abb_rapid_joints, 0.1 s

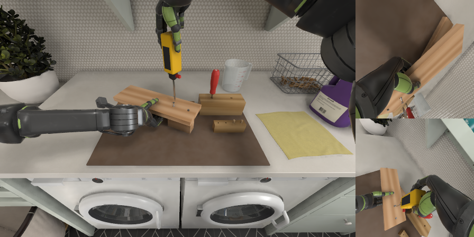R joints 123 9 -87 62 96 -80 32, 557 27 315, 1 -1 -100, 91 41 1, 33, tips 0 21 122, 25 66 125, 8 72 125, -11 44 56, -22 42 51. L joints 96 40 -102 116 -145 60 66, 587 89 93, 91 -41 2, -10 -18 98, 12, tips 15 -32 124, 20 -60 125, 4 -58 124, -12 -55 120, -27 -56 109. Torso joints 459. Base. Head 0 41. Camera 110 2 438, 75 0 -66, 0 -100 0
T_ROB_R: MoveAbsJ [123.5,9.1,-87.4,61.5,96.0,-80.0,31.6], vmax, fine, tool0;
T_ROB_R: g_MoveTo 33.2;
T_ROB_R: Set_thumb [-0.2,20.6,122.4];
T_ROB_R: Set_index [24.6,65.5,124.7];
T_ROB_R: Set_middle [8.4,71.9,125.3];
T_ROB_R: Set_ring [-10.6,43.6,56.4];
T_ROB_R: Set_little [-22.2,41.7,50.5];
T_ROB_L: MoveAbsJ [95.6,40.0,-102.5,115.6,-145.3,59.8,65.8], vmax, fine, tool0;
T_ROB_L: g_MoveTo 12.1;
T_ROB_L: Set_thumb [14.8,-32.1,124.4];
T_ROB_L: Set_index [20.3,-60.2,125.2];
T_ROB_L: Set_middle [4.0,-58.2,124.2];
T_ROB_L: Set_ring [-12.5,-55.2,120.4];
T_ROB_L: Set_little [-27.0,-55.6,109.3];
Set_torso [459.4];
Set_base [0.0,0.0,0.0];
Set_head [0.0,41.2];

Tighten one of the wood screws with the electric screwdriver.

T_ROB_R: MoveAbsJ [123.3,8.6,-87.4,61.1,95.8,-79.9,31.6], vmax, fine, tool0;
T_ROB_R: g_MoveTo 18.7;
T_ROB_R: Set_thumb [8.0,56.5,111.5];
T_ROB_R: Set_index [22.1,51.8,119.6];
T_ROB_R: Set_middle [6.4,54.2,118.8];
T_ROB_R: Set_ring [-10.7,43.3,56.0];
T_ROB_R: Set_little [-21.8,41.7,50.6];
T_ROB_L: MoveAbsJ [95.7,39.9,-102.5,115.8,-145.6,60.1,65.8], vmax, fine, tool0;
T_ROB_L: g_MoveTo 0.0;
T_ROB_L: Set_thumb [10.1,-57.1,114.4];
T_ROB_L: Set_index [19.8,-39.0,116.2];
T_ROB_L: Set_middle [3.8,-54.5,122.8];
T_ROB_L: Set_ring [-12.1,-53.1,119.2];
Set_base [-0.1,0.0,0.0];
Set_head [-0.2,41.2];
